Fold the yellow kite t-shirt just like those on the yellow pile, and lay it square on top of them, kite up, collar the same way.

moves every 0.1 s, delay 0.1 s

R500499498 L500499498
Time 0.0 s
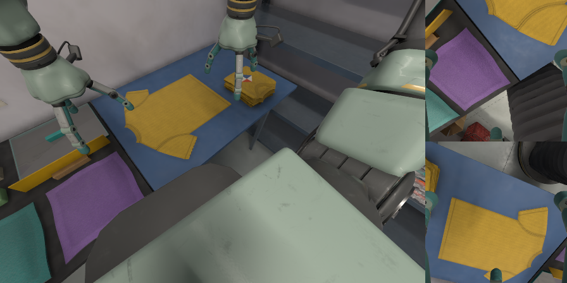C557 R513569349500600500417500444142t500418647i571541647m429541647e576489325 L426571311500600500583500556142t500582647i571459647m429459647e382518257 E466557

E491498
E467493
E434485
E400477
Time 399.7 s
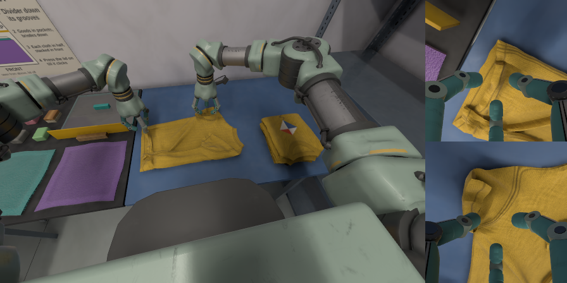C555 R493621379500600507501507400044t500470647i526515647m474515647e551548337 L426624354503600495531504595037t500526646i523486646m477487646e391553296 E488554

R498504517502495500500 L499505516500508499500
R499504516502495500500 L498505515500508500500
R499504515502495500500 L499505514500508500500
R500504513501496500500 L499505513500507500500
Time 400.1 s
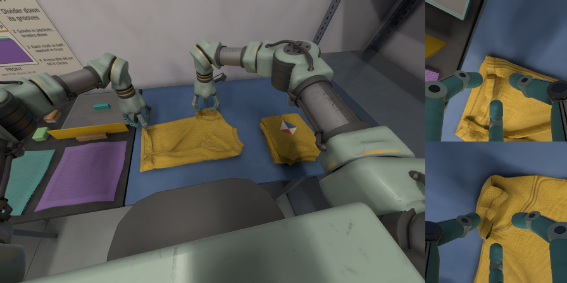C555 R492623386499600509508509401044t500470647i526515647m474515647e547550337 L425626361503600494542504591037t500526646i523486646m477487646e396554299 E488554

R499503512501496500500 L499504511499506500500
R500503510501497500500 L499504509499505500500
R500501506 L500502506500504500500
hold
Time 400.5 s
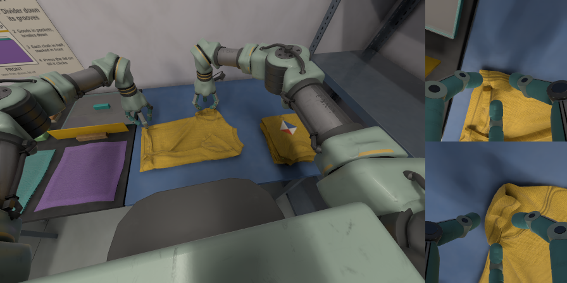C555 R491624390499600509512510401044t500470647i526515647m474515647e543552337 L425628365503600493548504587037t500526646i523486646m477487646e401555302 E488554

hold
hold
hold
R501501499 L500499498
R502503499499499500500 L500500498
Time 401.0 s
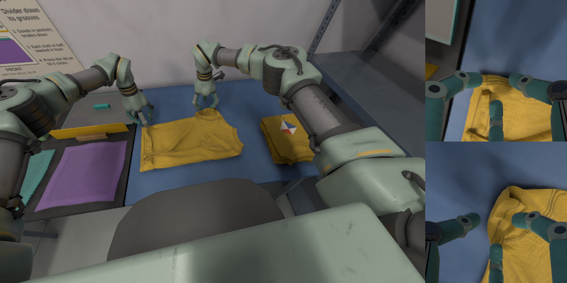C555 R491625391499599510513510401044t500470647i526515647m474515647e542552337 L425628366503600494550504586037t500526646i523486646m477487646e402556303 E488554

R503506499 L500501498
R503507499498500500500 L501502498
R504508499498500500500 L501503498
R504509498498500500500 L501503498
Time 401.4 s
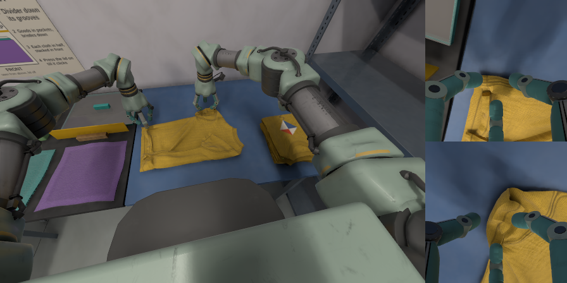C555 R492627391499600509514509401044t500470647i526515647m474515647e542554337 L425629366503600494550504586037t500526646i523486646m477487646e402556303 E488554

R504509498 L501503498
R503510498498500500500 L501503498500500499500
R503509499498500500500 L501503497
R504509499498500500500 L501503497
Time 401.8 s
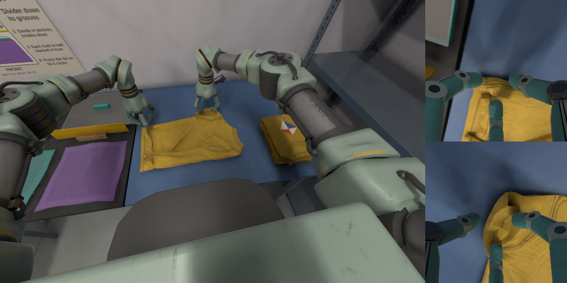C555 R493630391499600507514507401044t500470647i526515647m474515647e541556336 L425630366503600494550504586037t500526646i523486646m477487646e402557303 E488554

R503507498498499500500 L501502498
R503506498 L501501498
hold
hold
